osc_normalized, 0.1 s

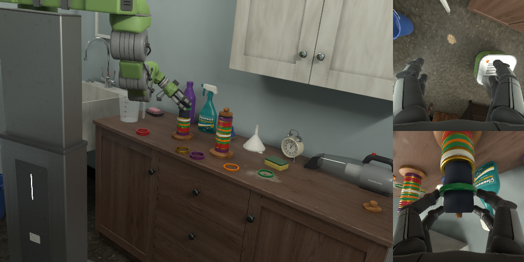R 701 -157 183, 38 -67 -65, 87 50 -1, 65, tips 18 -41 147, 18 40 147, -18 36 146, -18 -36 147. L 364 478 59, 0 0 -100, 0 -100 0, 126, tips 18 74 147, 18 -74 147, -18 -74 147, -18 74 147. Base. Camera -987 -876 646, 89 34 -31, 39 -92 9

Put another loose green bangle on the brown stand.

[0.001, 0.002, -0.068, 0.000, 0.000, 0.000, 0.21, 0.000, 0.000, 0.000, 0.000, 0.000, 0.000, 0.000, 0.000, 0.000, 0.000, 0.000, 0.000, 0.000, 0.000, 0.000, 0.000, 0.000, 0.000, -1.00, 0.000, 0.000, 0.000, 0.000, 0.000, 0.000, 0.000, 0.000, 0.000, 0.000, 0.000, 0.000, 0.000, 0.000, 0.000]
